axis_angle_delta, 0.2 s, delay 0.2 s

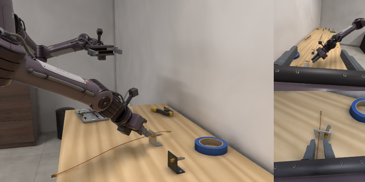R 579 -173 57, 64 42 -64, 55 -84 0, 20. L 494 115 335, 17 -98 -7, -99 -17 -2, 110. Camera 355 -1006 373, 23 95 -19, 97 -24 -1

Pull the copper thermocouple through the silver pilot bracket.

right position: -4.1 -2.8 6.2; rotation: 0.47 -0.37 0.80 0.1; gripper: 4.1
left position: -0.1 0.0 0.0; rotation: 0.23 -0.92 0.31 0.1
